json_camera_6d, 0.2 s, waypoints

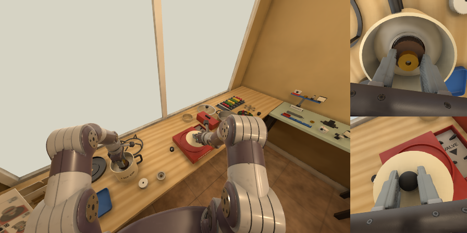R 146 127 789, -25 4 97, 94 -20 26, 31. L -328 282 725, 0 78 63, 20 61 -76, 41. Base. Camera 812, 0 -77 -63
{"right": {"position": [0.146, 0.127, 0.789], "rotation": [-0.209, -0.978, -0.012, 0.944, -0.205, 0.258], "gripper": 0.031}, "left": {"position": [-0.328, 0.282, 0.725], "rotation": [0.979, -0.125, 0.160, 0.203, 0.614, -0.762], "gripper": 0.041}, "base": [0.000, 0.000, 0.000]}

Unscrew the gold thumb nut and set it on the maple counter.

{"right": {"position": [0.146, 0.127, 0.789], "rotation": [-0.209, -0.978, -0.012, 0.944, -0.205, 0.258], "gripper": 0.000}, "left": {"position": [-0.328, 0.282, 0.725], "rotation": [0.955, 0.184, -0.233, -0.297, 0.598, -0.744], "gripper": 0.041}, "base": [0.000, 0.000, 0.000]}
